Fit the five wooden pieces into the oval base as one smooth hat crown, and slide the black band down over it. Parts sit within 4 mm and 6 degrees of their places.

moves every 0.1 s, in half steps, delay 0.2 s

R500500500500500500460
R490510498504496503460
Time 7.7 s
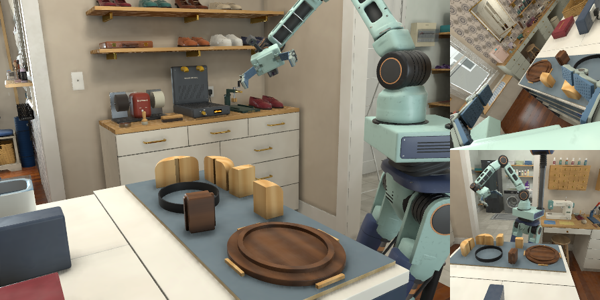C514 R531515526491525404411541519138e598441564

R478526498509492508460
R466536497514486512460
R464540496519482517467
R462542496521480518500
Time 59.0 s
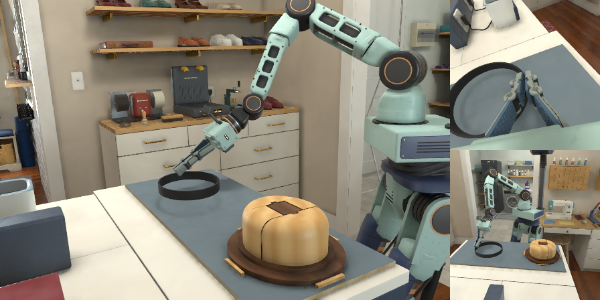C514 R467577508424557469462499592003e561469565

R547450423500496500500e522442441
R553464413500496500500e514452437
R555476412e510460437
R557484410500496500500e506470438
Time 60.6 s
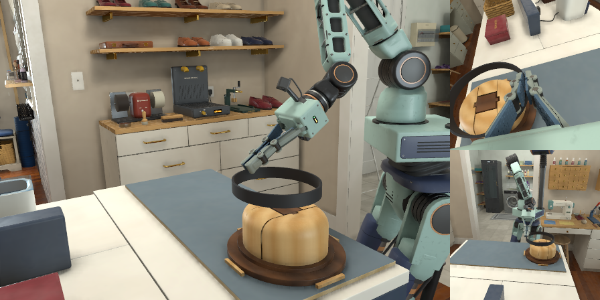C514 R515558437427557462452497588003e571443512

hold
R502498500500500500500
R500498502
hold
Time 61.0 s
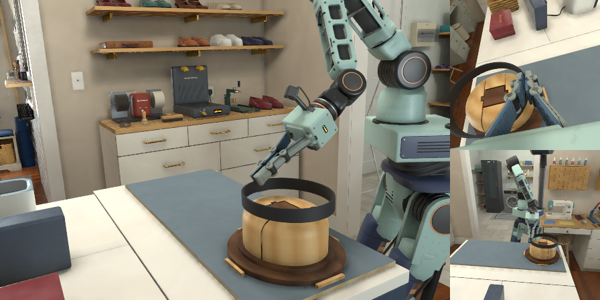C514 R517562433428558461451498587003e566448508

R497504504504502503500
R495508507507502505500
R497514504509502506500
R500516498510502504500
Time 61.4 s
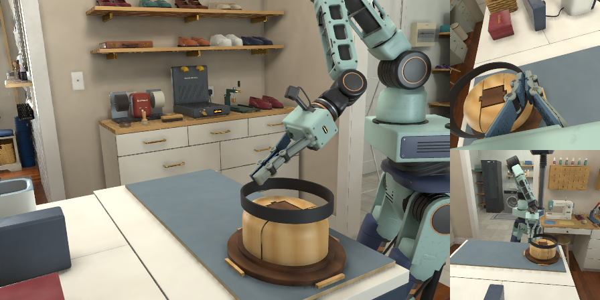C514 R517563434427557463452495588003e567448507

R503516496509502506500
R503514494511500506500
R503510494513500506500
R503508496513500506500
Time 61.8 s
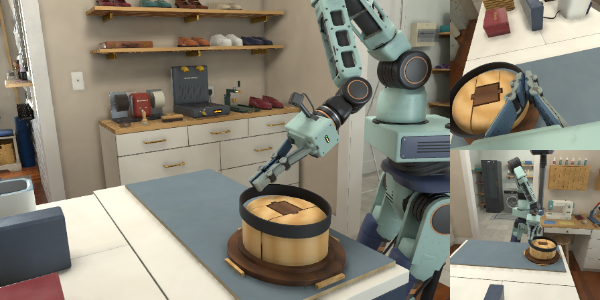C514 R517566434424557468453487587003e565450502

R503506494511500506500
R503506494511500506500
R502504498
R502502500502500502510
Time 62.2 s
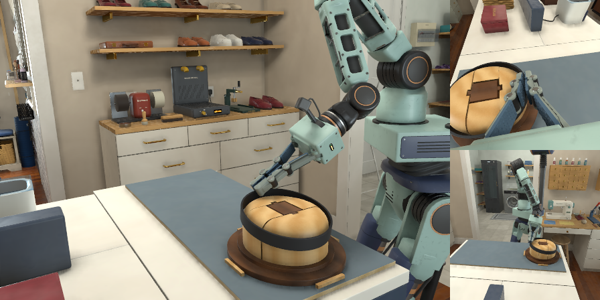C514 R518568433421556473454476586003e564453496

R500500502500500500508
R500500500
hold
hold
